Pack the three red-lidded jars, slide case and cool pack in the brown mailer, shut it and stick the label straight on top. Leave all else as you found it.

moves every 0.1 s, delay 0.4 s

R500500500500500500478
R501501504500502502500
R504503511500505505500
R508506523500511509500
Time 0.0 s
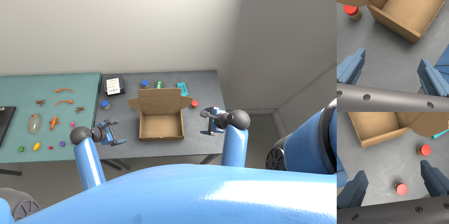C564 R545685328469588536513467593094e547647230 L442700321539584537545517413094e451651226

R511509535501517514500
R514511542501520517500
R515511544500521517500
R513511545501521518500
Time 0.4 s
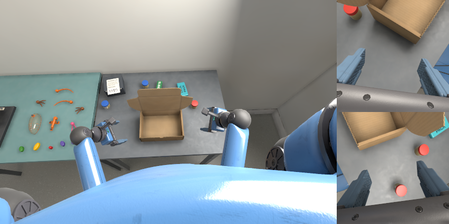C564 R546686333466586538524468592072e547649234 L442700321539584537545518413094e452651226

R509511545501521518500
R503510543501521518500
R495509542501521517500
R491508535501518514500
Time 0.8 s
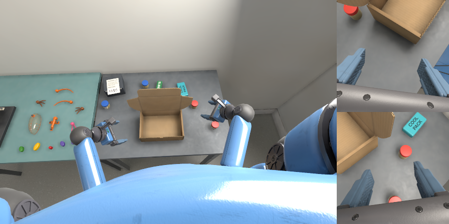C564 R552691352458575551558479579072e549651247 L442700321539584537545517413094e451651226

R491505524501513510500
R494502513500507506500
hold
hold
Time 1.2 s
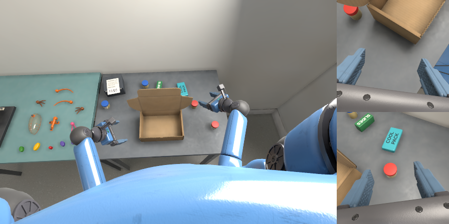C564 R551696371458563565583497556072e552651256 L442700321539584537545517413094e451651226

hold
hold
R498505500498495498500
R496512499496490496500
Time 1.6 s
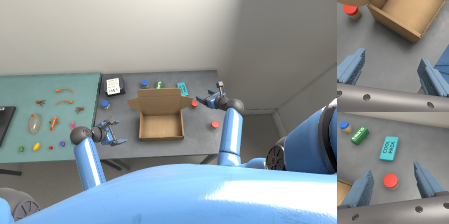C564 R550696373458562567585500552072e553651257 L442700321539584537545517413094e451651226

R495518499494484494500
R494523499492480492500
R494528500492481492500
R493530501493485494500
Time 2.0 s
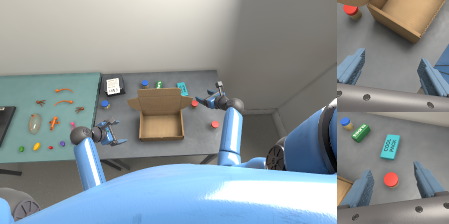C564 R549700373454566560579499561072e554651260 L442700321539584537545518413094e452651226

R494525501496491497500
R496516501
R498508500
R499501500500500499500
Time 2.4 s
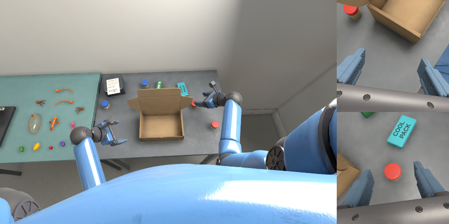C564 R546712373449576540561500579072e557650273 L442700321539584537545517413094e451651226

R500499500
R500500500500500500500
hold
R500501501
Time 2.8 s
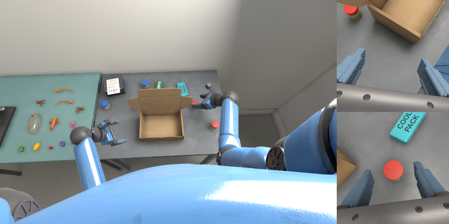C564 R545715373449577539560500580072e557649276 L442700321539584537545518413094e452651226

R498505502
R496511502
R493518504
R492523506
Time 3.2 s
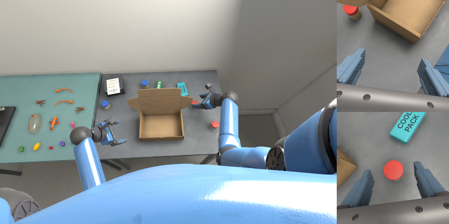C564 R545715373449577539560500580072e557649276 L442700321539584537545517413094e451651226

R493520505
R495515503
R498507502
hold
